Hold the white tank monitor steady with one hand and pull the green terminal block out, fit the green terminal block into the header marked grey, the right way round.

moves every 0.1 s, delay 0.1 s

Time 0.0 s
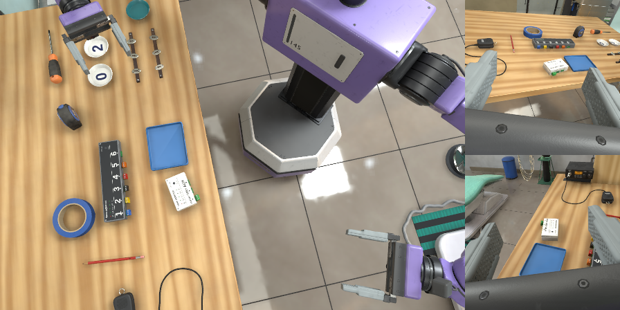C577 R433675348550519415415488448094e461685455 L560671239403517517518500598094e671677288

hold
R502502497499500500500 L497502502
R505505491497500499500e500499500 L492505504500499500492
R509511482493502498500e500496501 L483511508501498500500
R513517473490503498500e500495501 L473517511501497500493
R517525464488506497500e500496501 L464523516502496500500
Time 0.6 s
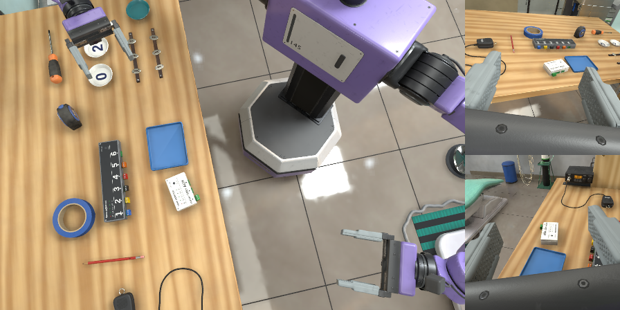C577 R435676345549515414415487449094e461684455 L557673240403517516517499599079e671677288

R520530457488510497500 L458528520502495499493
R521535453489514497500 L455532524502494499500
R520536452492516497500 L454534525501493499493
R519538453496518499500 L454536526501493498500
R518539454501520500500 L454537526500492498493
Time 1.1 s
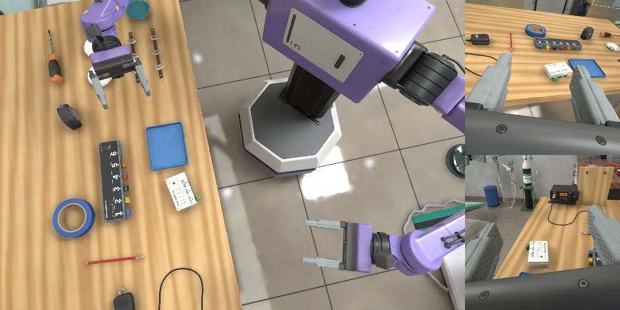C577 R443688328537499407408484463094e461682454 L541684248402518510510497599065e668672285

R516542455507520502500 L454539526500492498500
R515545456513519503500 L454539526499492497492
R515547458517516505500 L455539525499492497500
R516546461520513506500 L456538524498492497500
R517542466520509506500 L460535523499492498493
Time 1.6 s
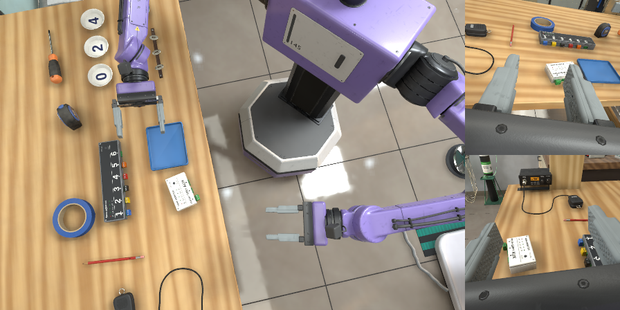C577 R448703311513510401403483485094e455669444 L523698258402521500500498600050e658667277

R517534474519504504500 L467529519499493498500
R515527481516501503500 L474523515499494499500
R511521485514501503500 L477519512499495499500
R508520485513501503500 L477520512499495499493
R507525483516500503500 L471525514499493499500
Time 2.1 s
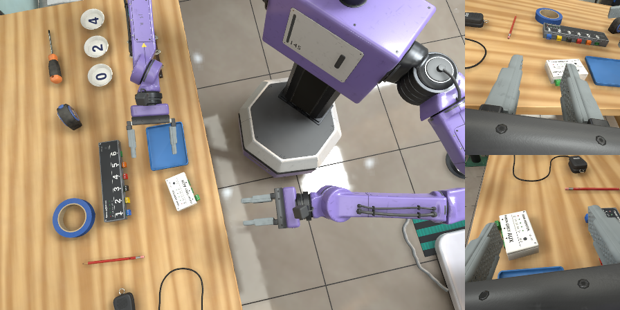C577 R454715301507532406403480486094e450672434 L511709264403523492492500600036e647678270

R508529480519499503500e492509467 L464531518498491498500e458531490
R511533478522496502500e492505460 L459536520499489498500e449533491
R513535479524493499500 L457539521499488498500
R515534482523491496500 L457541522500486497500
R517530485522489494500 L459541522501485496497
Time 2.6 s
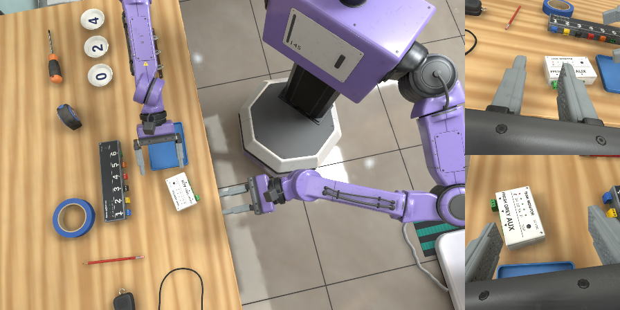C577 R457727293509556418404483477094e448675421 L496721271406526480480502598036e631689267

R518524488518489493500 L465538520502485496500
R517517491513490492500 L473532518503487496500
R514511494509492493500 L482524514502490496500
R510506496505494495500 L488516510502493497500
R506503498 L494510505
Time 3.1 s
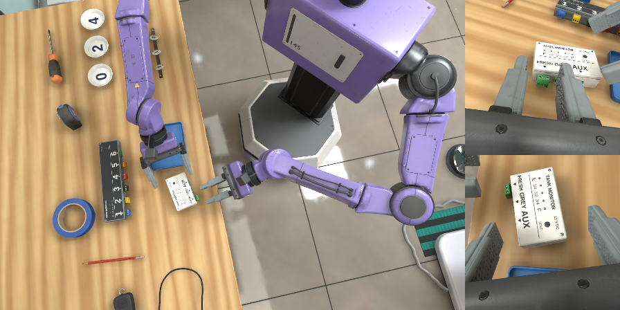C577 R463735289525570433407498463094e447675408 L484734278412531465463500593033e611700269

hold
hold
hold
R500501500500500500493
R501504499 L500503500
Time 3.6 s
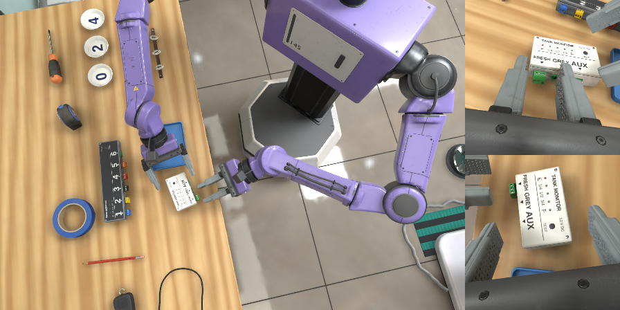C577 R464736289528571435408500461094e447676406 L483736279413533463461500592033e608701269

R501509498500500500484 L499507500499500501495
R501515498 L498514499499500503500
R501520498 L496518499498500504500
R501519498 L492518497498500504500
R501515499 L489516496498500504500
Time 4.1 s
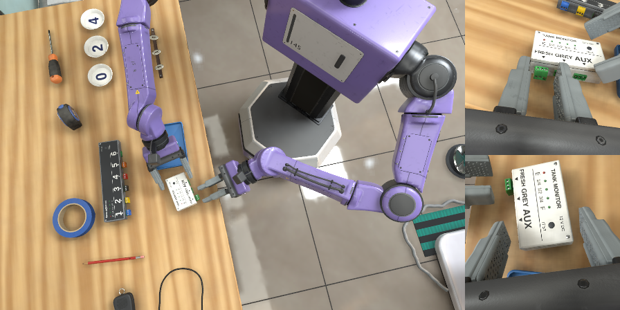C577 R465740288528571435408500461076e448678404 L483740278412530462461500592028e608704270

R500510500 L489511496499500503500
R500507500 L492507496499500502497
R500504500
R500502500501500500500 L498502499500500501500
hold
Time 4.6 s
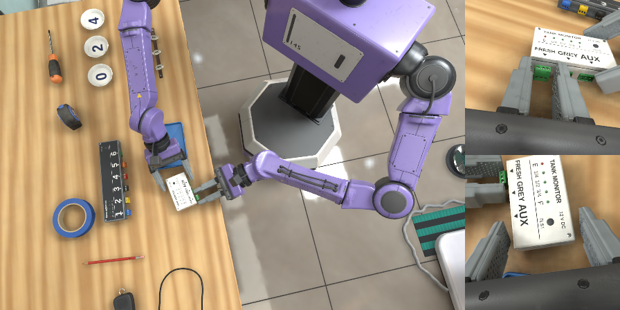C577 R465744288528571435408500461076e448680403 L479744277411526462461500592025e605708273

R500500500500500500460
R500500500500500500460
R500500500500500500460
R500500500500500500490
R500500500500500500490
R500500500500500500490
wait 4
L500499500
L500499499500500500475
hold
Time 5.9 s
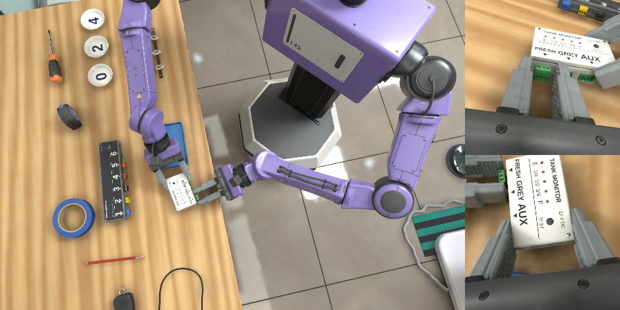C577 R464744288528571435408500461059e448680403 L479744277411526462461500592025e605708273

hold
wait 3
R499500500500501500500 L502499501
R498501500 L504499502
R497501499500503501500 L505500503
R495501499 L507500503
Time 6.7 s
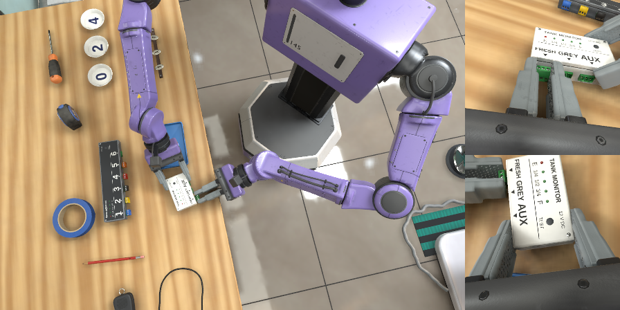C577 R465744288528571435408501461059e448680403 L479744277411526462461500592015e605708273

R493501498500505502500 L508500504
L510500505
L511500506
L511500506
R495501499500503501500 L509500505
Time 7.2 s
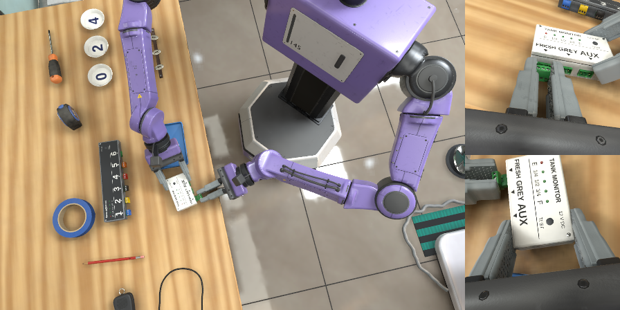C577 R464744287526571434407500463059e448680403 L482744278411526462461500592015e607708273

R502501501500498500500 L504500502
hold
hold
hold
R501501500
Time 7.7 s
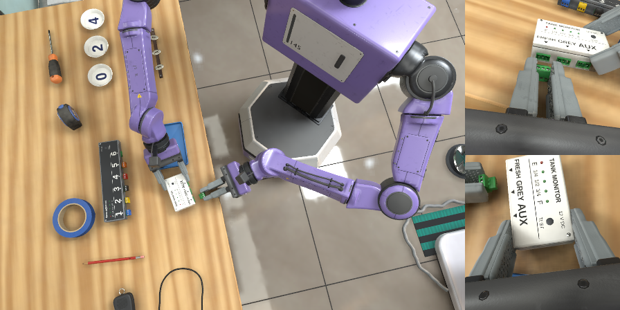C577 R464744287526571435407500463059e448679403 L483744279411526462461500592015e609708272

hold
L500500500
R501501500
R502501500500499500500 L499500504
R503501501500498500500 L496500508500501500500
R503501501 L492500513
L489500515
L488500512
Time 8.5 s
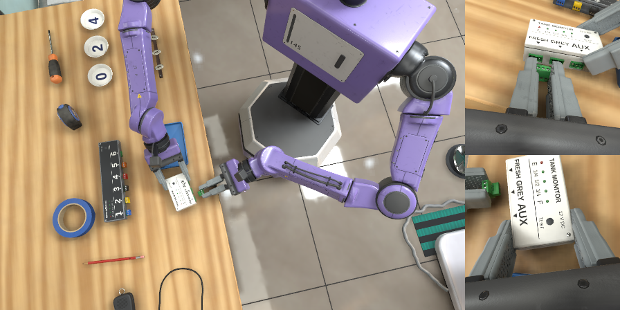C577 R464744288527571435408500461059e448679403 L482744281411526463461500592015e607708273

L490500508
L493500503
R501501500
hold
hold
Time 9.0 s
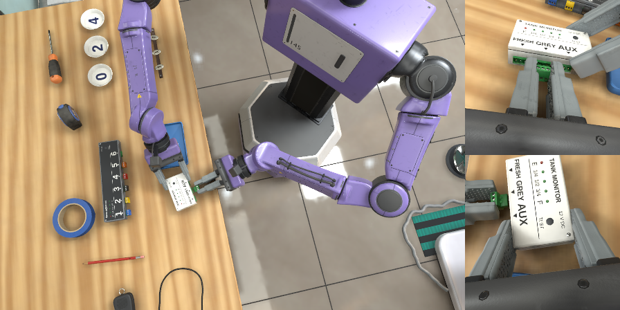C577 R464744288527571435408500461059e448679403 L479744284411526463462500592015e603709274

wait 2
L499500500
L498500499
L497500499
L496500498
L495500498
L496500498
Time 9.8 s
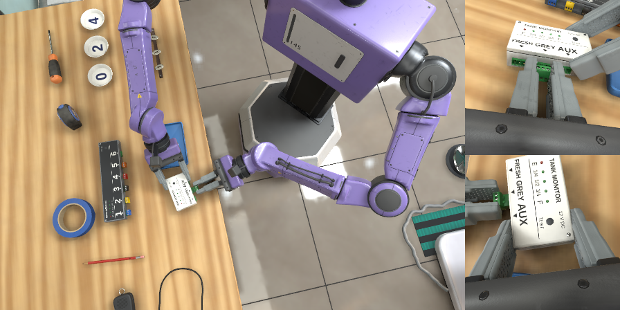C577 R464744288527571435408500461059e448679403 L478744283411526463462500592015e603709274

hold
hold
hold
R505501501500497499500 L497500499
R507501502500495499500 L495500498
R509501503501495498500 L493500497
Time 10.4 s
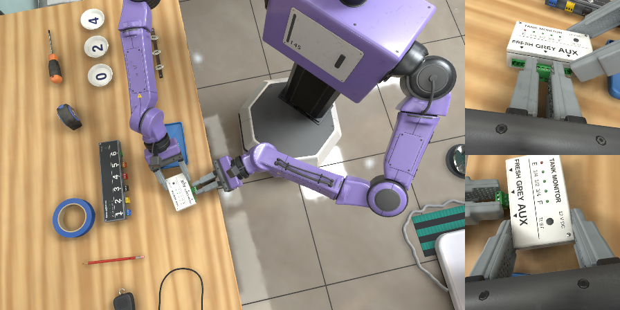C577 R464744288527571435408500462059e448679403 L477744283411526463462500592015e602709274

R510501503501495498500 L492500497
R511501503501494498500 L491500496
R512501503 L491500496
L491500496
hold
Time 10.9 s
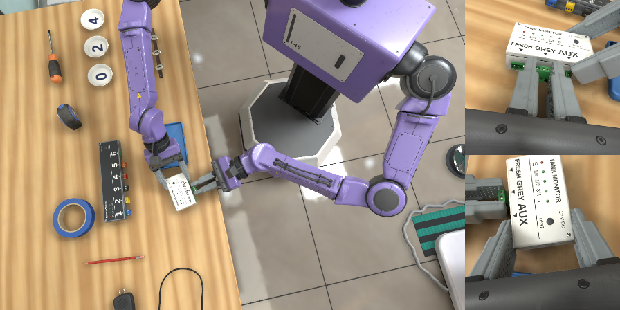C577 R464744288528571435408500460059e448679403 L476744283411526463462500592015e601709274

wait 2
R508501502501496498500 L496499497
R505501501500498498500 L498499498
R502501500500500499500 L499499499
R499501499500501500500 L501499499
R498501498500502500500 L501499500
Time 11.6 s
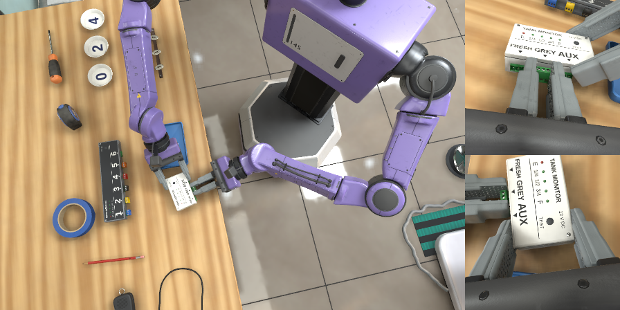C577 R464744288528571435408500461059e448680403 L476744283411527463462500592015e601708274

R497501498 L502500500
R497501499500502501500
hold
hold
hold
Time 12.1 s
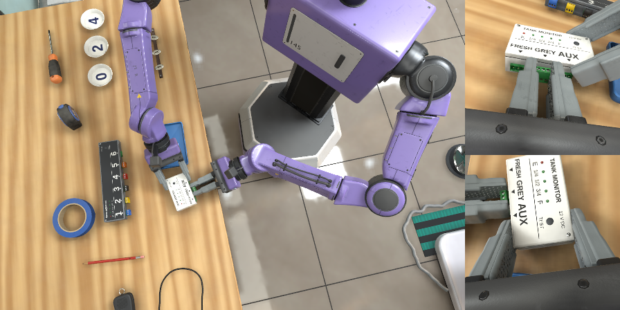C577 R465744288528571435408500461059e448680403 L476744282411526463462500592015e601709274

hold
R499501500500501500500 L501499501
R500501500500500500517 L500499501500500500510
L500499501500500500508
L500500500
hold
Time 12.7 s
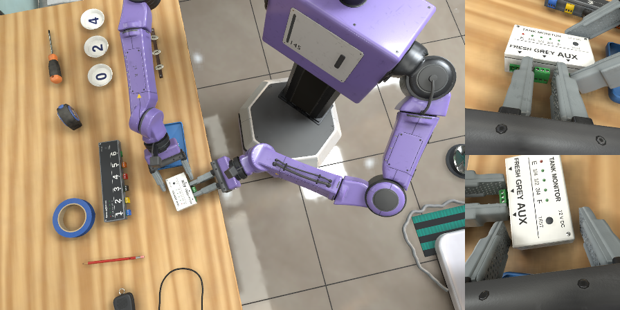C577 R464745288528571435408500461076e448680403 L476744283411526463462500592023e601709274

L501500500500500500503
R500495503 L505499502500500498500
R498490506500500500506 L510496504501500496509
R496481511 L518491507502500494500
R493474516500500500511 L524485511504500491516e514483489
R492467521 L529478512505500488500
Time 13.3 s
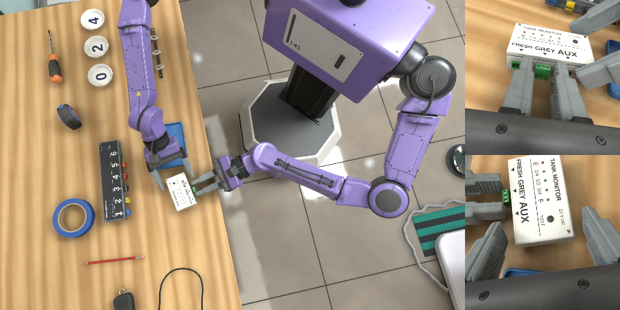C577 R464742289527571435408500461082e448678405 L478743284412529463462500592023e602707273

R490463524 L531472513506500487503
R490465524 L528470511505500487500
R491470521 L523473510504500488500
R493478516 L517479507503501491500
R495485511 L511486505502501493500
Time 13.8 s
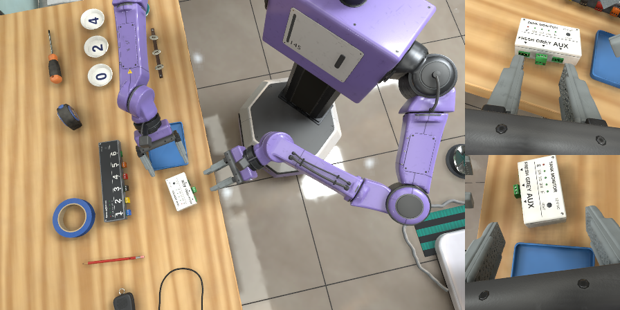C577 R460729298527571435408500461089e447674416 L489733288417544465462500592040e608696268

L506492502
L503496501501500498500
hold
hold
hold
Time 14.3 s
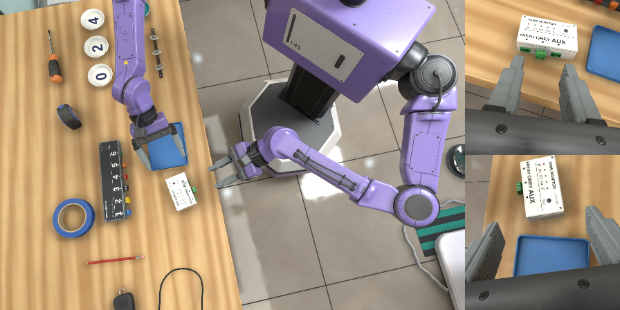C577 R459726300527571435408500461089e447673419 L492730289420550467462501593040e609692266

hold
hold
hold
hold
hold
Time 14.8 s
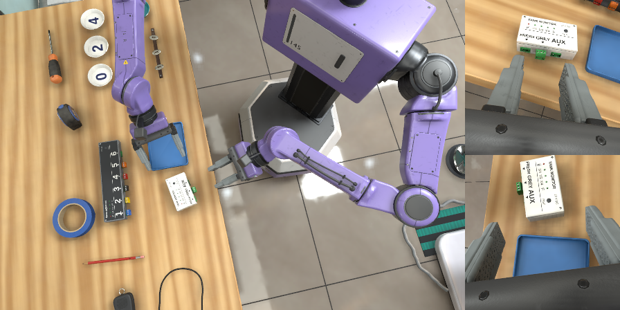C577 R459726300527571435408500461089e447673419 L492729289420550467462501593040e609692266

hold
hold
hold
hold
hold
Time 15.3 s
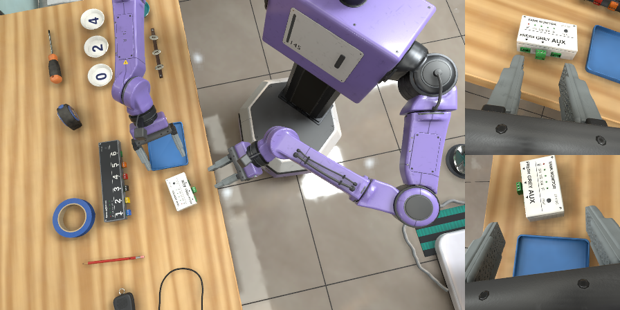C577 R459726300527571435408500461089e447673419 L492729289420550467462501593040e609692266

done
